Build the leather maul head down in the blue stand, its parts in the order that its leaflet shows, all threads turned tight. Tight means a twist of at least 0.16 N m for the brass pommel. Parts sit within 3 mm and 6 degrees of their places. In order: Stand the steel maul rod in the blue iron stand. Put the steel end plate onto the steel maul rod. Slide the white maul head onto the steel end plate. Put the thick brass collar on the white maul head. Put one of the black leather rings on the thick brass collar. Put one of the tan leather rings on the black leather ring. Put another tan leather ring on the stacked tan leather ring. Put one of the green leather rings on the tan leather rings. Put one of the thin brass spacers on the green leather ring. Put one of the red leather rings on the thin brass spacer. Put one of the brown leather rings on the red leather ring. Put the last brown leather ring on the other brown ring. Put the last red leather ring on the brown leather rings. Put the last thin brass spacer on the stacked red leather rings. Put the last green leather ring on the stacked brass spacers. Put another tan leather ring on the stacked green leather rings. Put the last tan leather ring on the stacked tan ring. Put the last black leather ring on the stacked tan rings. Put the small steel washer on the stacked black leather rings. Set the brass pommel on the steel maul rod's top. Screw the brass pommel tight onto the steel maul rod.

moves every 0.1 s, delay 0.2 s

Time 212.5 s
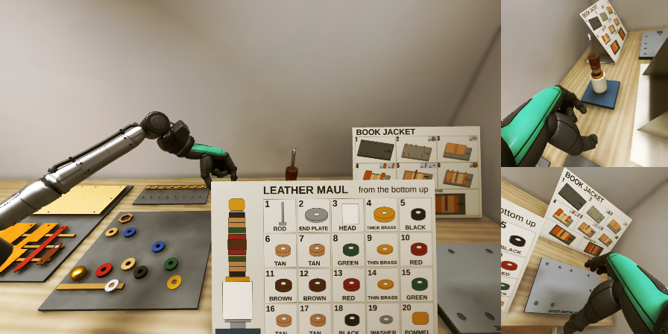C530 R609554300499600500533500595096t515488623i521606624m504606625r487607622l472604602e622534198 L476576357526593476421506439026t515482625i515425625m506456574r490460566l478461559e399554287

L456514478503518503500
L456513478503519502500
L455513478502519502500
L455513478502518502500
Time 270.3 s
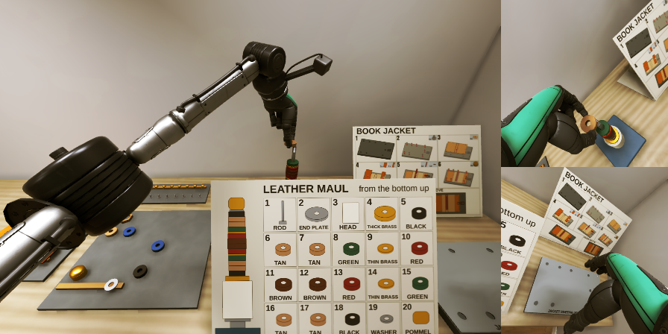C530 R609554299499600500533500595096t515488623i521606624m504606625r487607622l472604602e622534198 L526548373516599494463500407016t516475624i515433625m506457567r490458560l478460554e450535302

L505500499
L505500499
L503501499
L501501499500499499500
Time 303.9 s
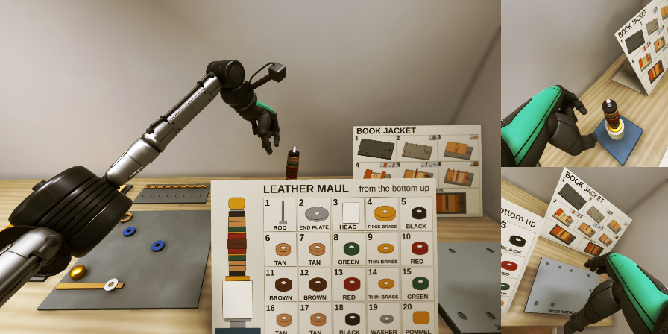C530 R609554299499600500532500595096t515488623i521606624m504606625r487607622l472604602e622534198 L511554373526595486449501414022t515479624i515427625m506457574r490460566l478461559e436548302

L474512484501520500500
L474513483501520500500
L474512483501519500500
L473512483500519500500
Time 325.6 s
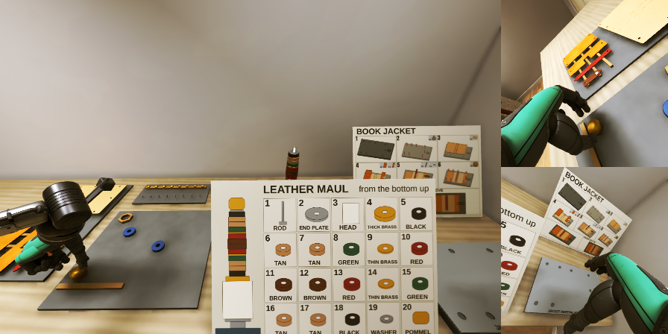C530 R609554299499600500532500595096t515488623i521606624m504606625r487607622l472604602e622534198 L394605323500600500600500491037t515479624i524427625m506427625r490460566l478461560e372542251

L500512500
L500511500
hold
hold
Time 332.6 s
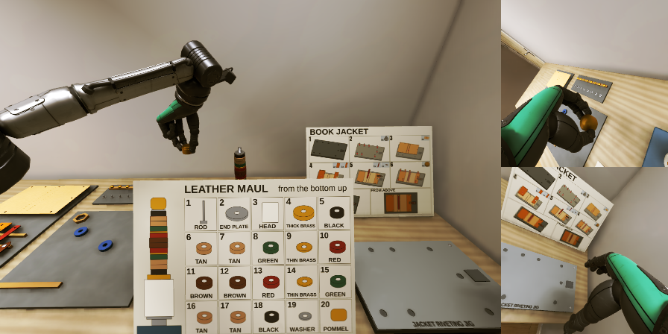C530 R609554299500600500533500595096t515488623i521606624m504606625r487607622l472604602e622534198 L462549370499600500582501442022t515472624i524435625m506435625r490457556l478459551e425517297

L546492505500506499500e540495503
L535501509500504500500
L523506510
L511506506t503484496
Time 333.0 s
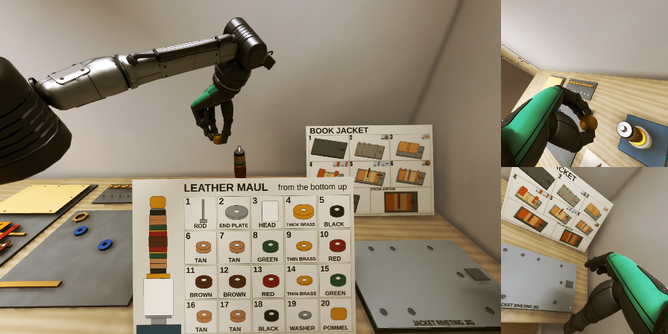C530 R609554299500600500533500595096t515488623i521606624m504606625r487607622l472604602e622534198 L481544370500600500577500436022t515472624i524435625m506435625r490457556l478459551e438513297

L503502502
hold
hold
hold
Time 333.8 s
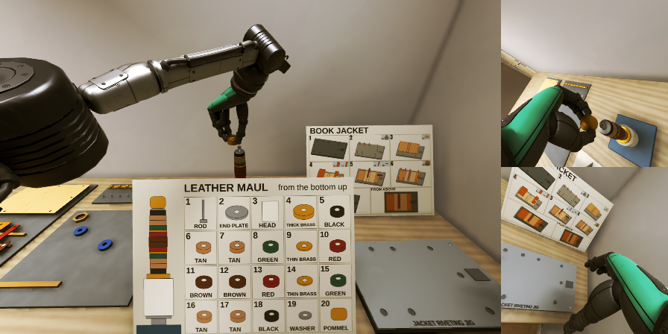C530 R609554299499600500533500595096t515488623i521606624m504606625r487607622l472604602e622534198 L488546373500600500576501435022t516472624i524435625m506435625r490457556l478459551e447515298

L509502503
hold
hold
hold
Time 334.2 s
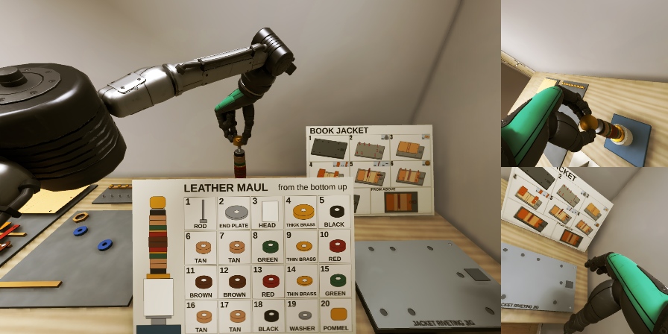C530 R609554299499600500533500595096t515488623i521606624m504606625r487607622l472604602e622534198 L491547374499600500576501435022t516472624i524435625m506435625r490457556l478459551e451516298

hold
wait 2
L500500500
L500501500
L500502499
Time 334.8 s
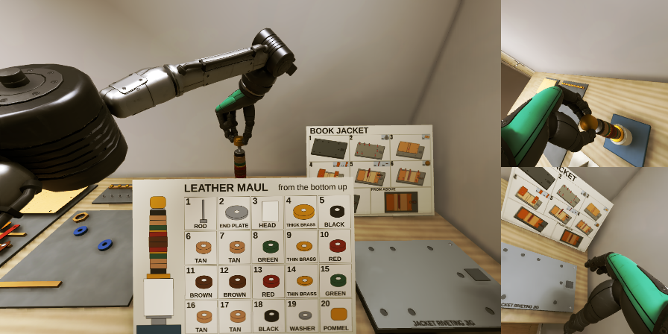C530 R609554299499600500533500595096t515488623i521606624m504606625r487607622l472604602e622534198 L491548374500600500576501435022t516472624i524435625m506435625r490457556l478459551e451516298

L500503499
L500503500
L500503500t501484496
L500503499
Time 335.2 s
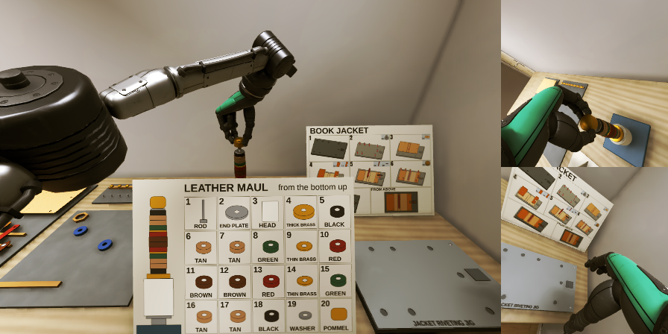C530 R609554299499600500532500595096t515488623i521606624m504606625r487607622l472604602e622534198 L491549374500600500576501435022t516472624i524435625m506435625r490457556l478459551e451517298

L500503499
L500503500
L500503500
L500504499
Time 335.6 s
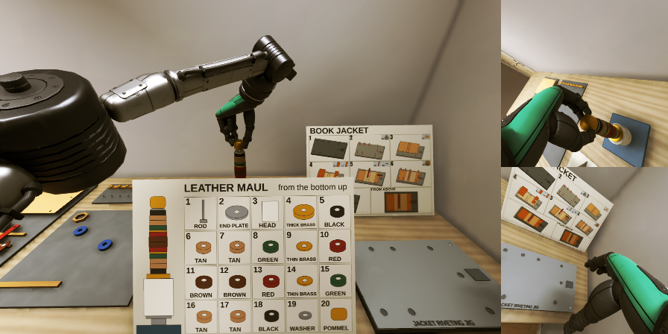C530 R609554299499600500532500595096t515488623i521606624m504606625r487607622l472604602e622534198 L491550374500600500576501435022t515472624i524435625m506435625r490457556l478459551e450517298

L500499500
hold
hold
hold
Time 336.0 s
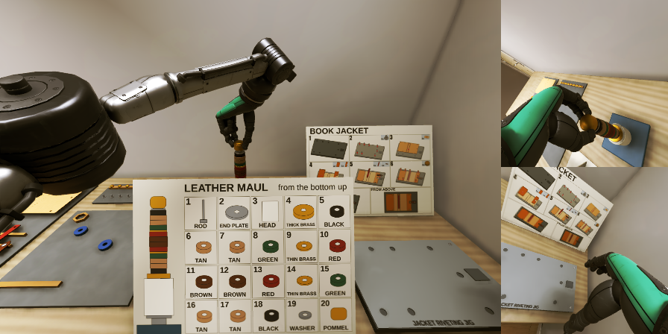C530 R609554299499600500533500595096t515488623i521606624m504606625r487607622l472604602e622534198 L491551374500600501576501435022t515472624i524435625m506435625r490457556l478459551e450517299

hold
hold
L500500500499521500500
L500500500499541500500
L498500499499549499500
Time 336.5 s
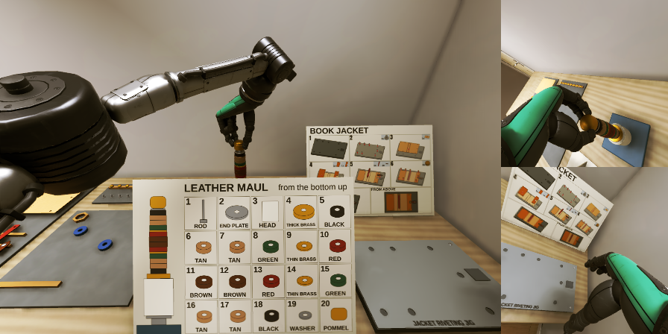C530 R609554299499600500532500595096t515488623i521606624m504606625r487607622l472604602e622534198 L492551374499600500569500427022t516472624i524435625m506435625r490457556l478459551e446517299

L499500499499550499500e451507496
L500501500500551499500
L501501500500551499500e464514495
L500501500499550500500t500484495
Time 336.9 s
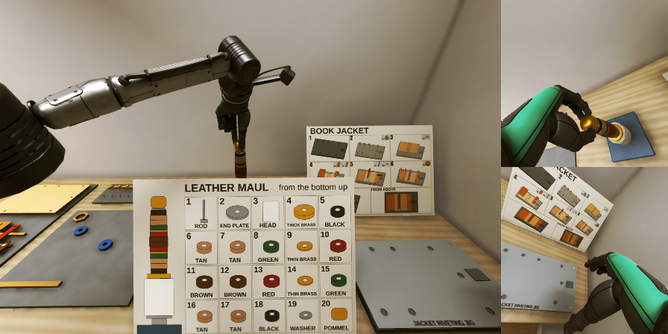C530 R609554299499600500532500595096t515488623i521606624m504606625r487607622l472604602e622534198 L492550374500600500503500400022t516472625i524435625m506435625r490457556l478459551e426520298

L500501500499550500500
L499501500499550499500
L499501500499550499500
L500501500500551499500e523508508
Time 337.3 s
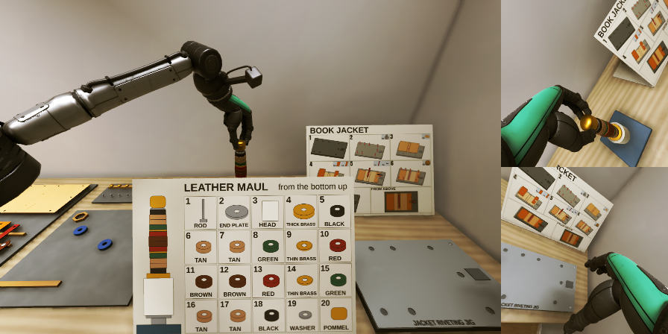C530 R609553299499600500532500595096t515488623i521606624m504606625r487607622l472604602e622534198 L492550374499600500436499423022t516472624i524435625m506435625r490457556l478459551e420527298

L501501500500548499500
L501501499500530500500
L501501499500512500500
hold
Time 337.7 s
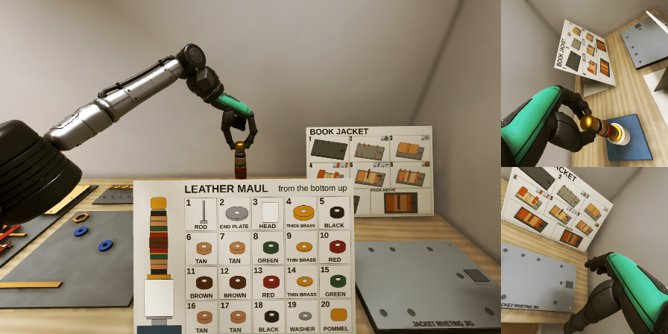C530 R609554300499600500533500595096t515488623i521606624m504606625r487607622l472604602e622534198 L492551374501600500404501472022t516472624i524435625m506436625r490457556l478459551e429529301

hold
L499501500500499501500t499488497i499508498m500504499
L499501500500495501500t500496499i500503499m500501499
L499501501500478501500t500501500i500499500m500499500
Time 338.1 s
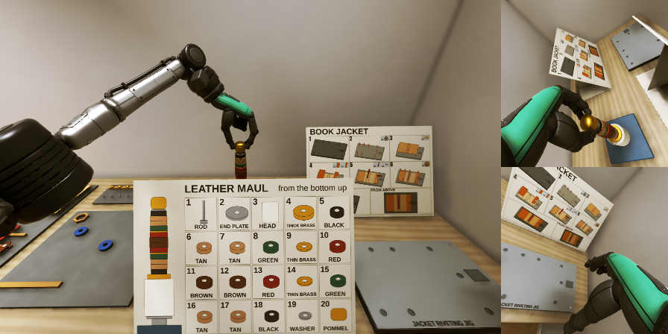C530 R609554300500600500533500595096t515488623i521606624m504606625r487607622l472604602e622534198 L492551374501600500403501477022t516472624i524435625m506435625r490457556l478459551e432529301

L499501501501460501500i500498500m500499500
L499501500501451501500t501501500i500498500m500498500e467490489
L500499499501450500500t501501500i500498500m500498500
L500499499501450500500
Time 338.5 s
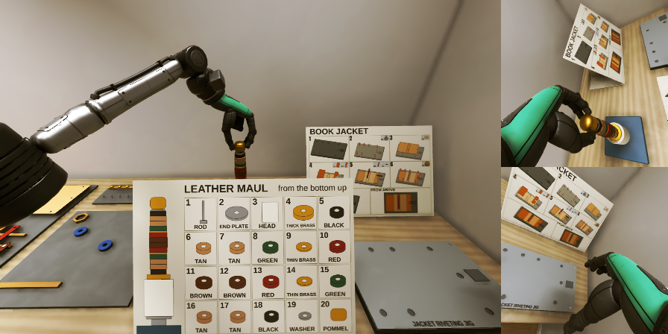C530 R609554299499600500533500595096t515488623i521606624m504606625r487607622l472604602e622534198 L491551374500600500419499442026t515475624i524433625m506434625r490457556l478459551e424530300

L501498500501450500500
L501499500501449500500
L500499500501449500500r500500501l500500501e529483503
L500499500500449500500m500499500r500500503
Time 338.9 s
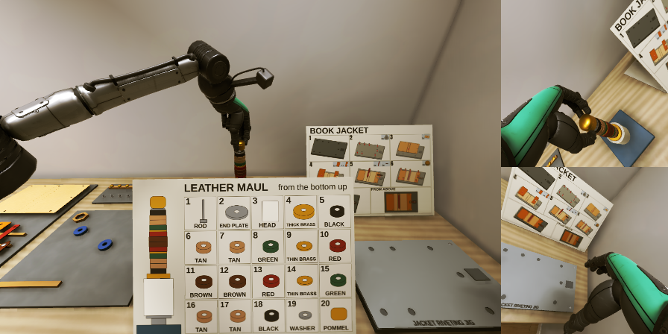C530 R609554299499600500533500595096t515488623i521606624m504606625r487607622l472604602e622534198 L491551374500600500478500402029t515475624i524432625m506432625r490457556l478459551e420523297

L500498500500449501500l500501502
L501500499500449501500r500501504l501503503
L501500499500453501500r500500504l501502503e557499500
L501500499500470501500
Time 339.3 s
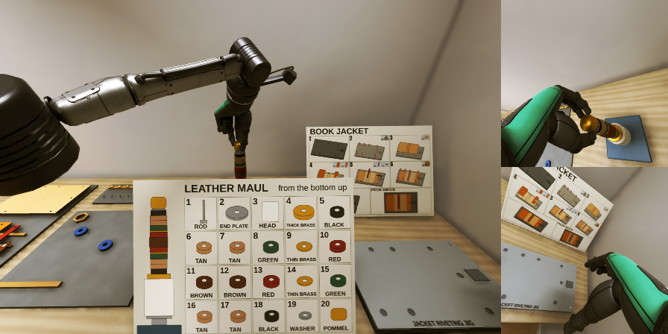C530 R609554299500600500533500595096t515488623i521606624m504606625r487607622l472604602e622534198 L491551374500600500550500413029t515475624i524432625m507431625r490458558l478459553e435518299

Lr500500502l500500502
L499499498500498500500i499499500r500500502
Lr500500502l500500502
Lr500500502l501500502
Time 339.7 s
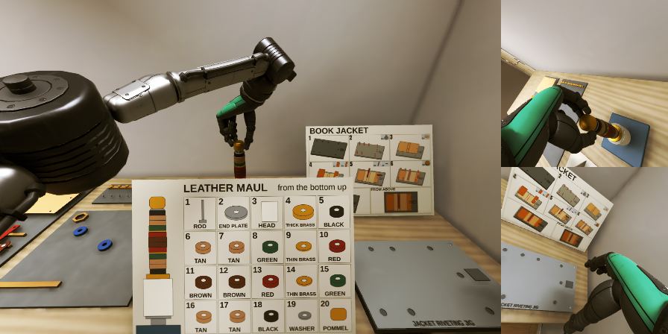C530 R609554299499600500532500595096t515488623i521606624m504606625r487607622l472604602e622534198 L492551374500600501577501437029t515475624i524431625m507431625r490458563l478461556e451517298

hold
Lt500497500i500502500m500503500r500502502l501500502
L500500501t500495500i500504500m500505500
L500500502m500505500l500500501
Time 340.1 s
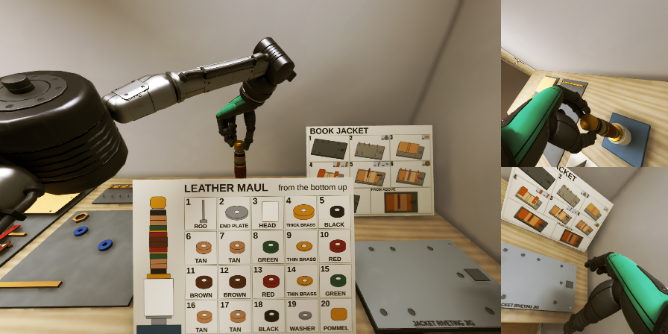C530 R609554299499600500532500595096t515488623i521606624m504606625r487607622l472604602e622534198 L491551374500600500577501437030t515475624i523431625m507431625r490458565l479461558e450517298

L501500501500501500500t500499500i501500500m500501500
Lt500493498i500502499m500502499r500500499l500500499
L500500500500501500500t501486496i499505499m499505498r500500497l501500497
L500500500500504500500t501483495i499508498m499508497
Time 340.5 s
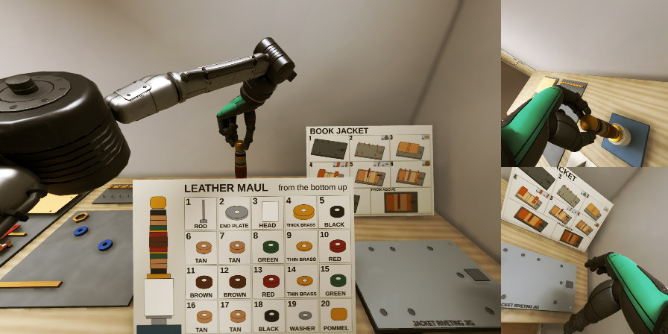C530 R609554299499600500533500595096t515488623i521606624m504606625r487607622l472604602e622534198 L492551374500600500577501436025t515473625i524432625m507434626r490460566l479461559e451517298

L500500500499521500500r500500497l501499497
L499500500499539500500t501484496i499509498m500509497r500500497l501500497
L498500500499548499500l500500498e445500497
L499501500499551499500t500486496i499508498m500507497r500500497l500500498
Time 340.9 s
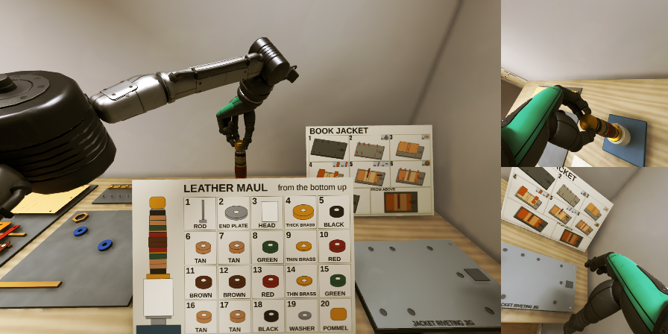C530 R609554299499600500532500595096t515488623i521606624m504606625r487607622l472604602e622534198 L492551374499600500555500416022t516471624i524433625m506435625r490460562l479461555e441517299

L500501500500551499500t500484495i499508498m500507497l500500498
L501501500500551499500r500499497l500499498
L500501500499551500500e474516496
L500501500499551500500r500499498l500499499
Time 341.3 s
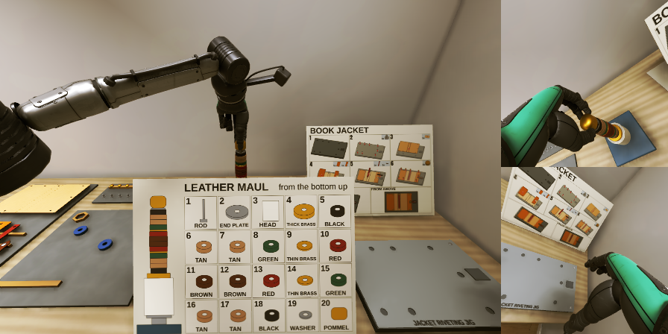C530 R609553299499600500532500595096t515488623i521606624m504606625r487607622l472604602e622534198 L492550374500600500494500400022t516471624i524433625m506435625r490460559l479461553e426519298

L500501500499550499500
L500501500499550499500
L500501501500551499500r499499499l500499499
L500501500500548499500
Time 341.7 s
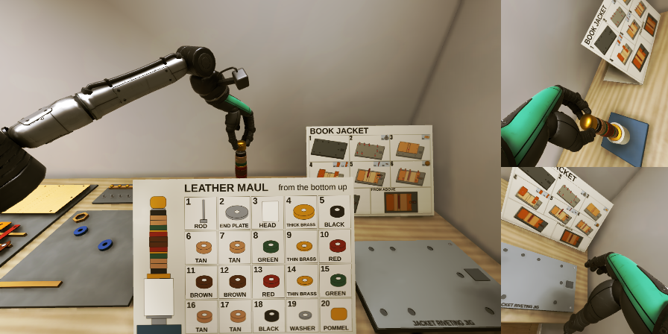C530 R609554299499600500532500595096t515488623i521606624m504606625r487607622l472604602e622534198 L492550374499600500422499437022t516471624i524433625m506435625r490459557l479460552e422528299

L501502499500531499500
Lr500498499
L499501500
hold
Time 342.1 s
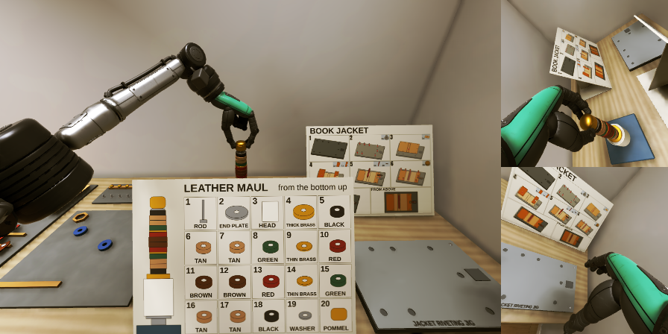C530 R609554299499600500533500595096t515488623i521606624m504606625r487607622l472604602e622534198 L492551374501600500402501478022t516471624i524433625m506435625r490458556l478459551e432529301

hold
hold
Lt499488496i499506498m500505498
L500501500500496501500t500496499i500502499m500502499
L499501501500480502500t500501500i500499500m500499500e478498495
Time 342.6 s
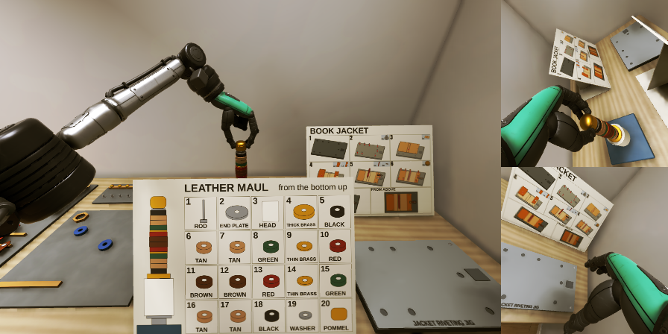C530 R609554299499600500533500595096t515488623i521606624m504606625r487607622l472604602e622534198 L492551374501600500402501478022t516471624i524433625m506435625r490457556l478459551e433529301

L499501501501464501500t500501500i500499500m500499500
L499501500501454500500t501501500i500498500m500498500
L500500499501451500500i500498500
L501498500501450500500i500499500e492480493
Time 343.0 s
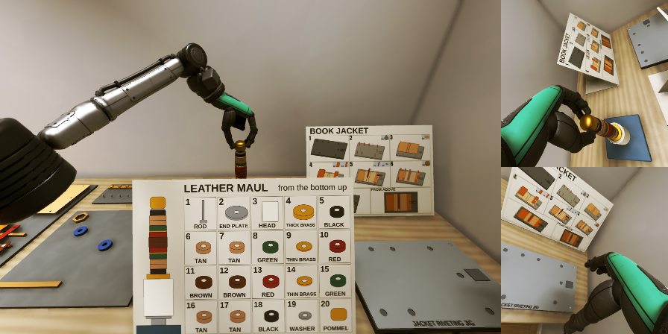C530 R609554299499600500532500595096t515488623i521606624m504606625r487607622l472604602e622534198 L492551374499600500416499446026t515474624i524432625m506433625r490457556l478459551e422528299

L501499500501449500500
L501498500501449500500
L501500500500449500500
L500499500500449500500e538484504
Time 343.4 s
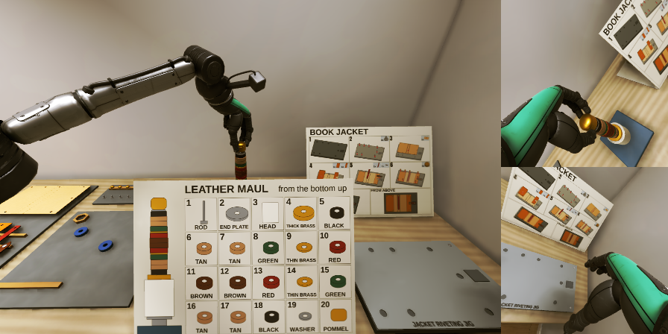C529 R609554300499600500533500595096t515488623i521606624m504606625r487607622l472604602e622534198 L492552374499600500465500406028t516474624i524431625m506432625r490457556l478459551e420523297

L500499500500449500500
L500498500501449501500
L501498499500450501500
L501500498500465501500
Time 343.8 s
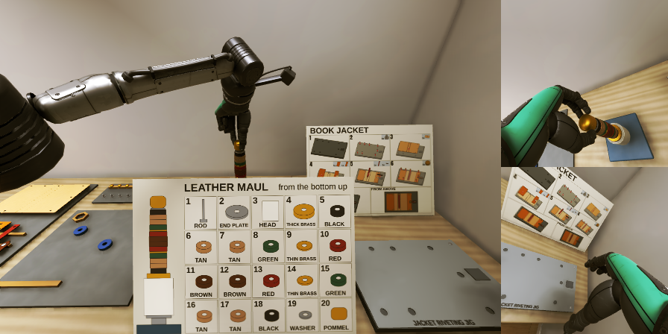C530 R609553299500600500533500595096t515488623i521606624m504606625r487607622l472604602e622534198 L492551374501600500546500411028t516474624i524431625m506432625r490457556l478459551e440516298

hold
L499500499500497500500
hold
hold
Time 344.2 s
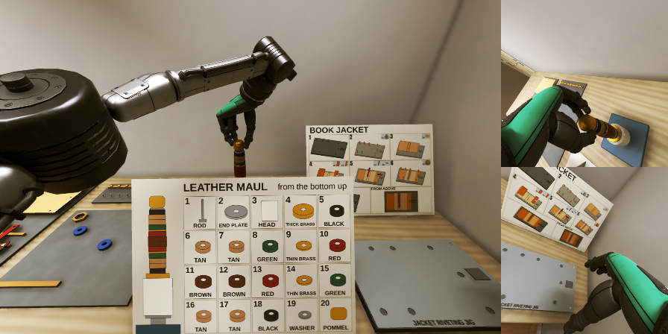C530 R609553299499600500532500595096t515488623i521606624m504606625r487607622l472604602e622534198 L492551374499600501577501436028t516474624i524431625m506432625r490457556l478459551e450517298

hold
hold
hold
hold
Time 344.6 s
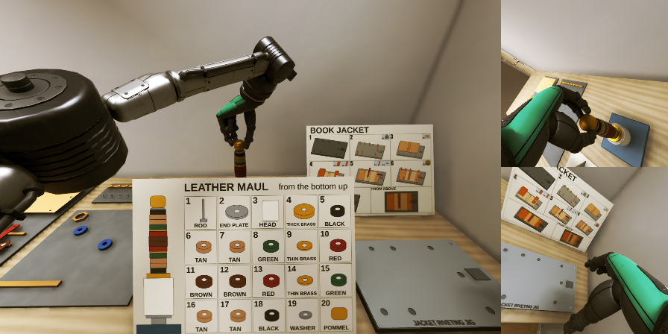C530 R609553299499600500532500595096t515488623i521606624m504606625r487607622l472604602e622534198 L492551374500600501577501436028t516474624i524431625m506432625r490457556l478459551e451517298

hold
Lt499496500i500503500m501503500r500503510l501502509
Li500504500m501504500
L500500500500501500500t499501500m500499500
Lt500498500i499500500m500501500
Lt500490498i499502500m500504499r500500499l500500499
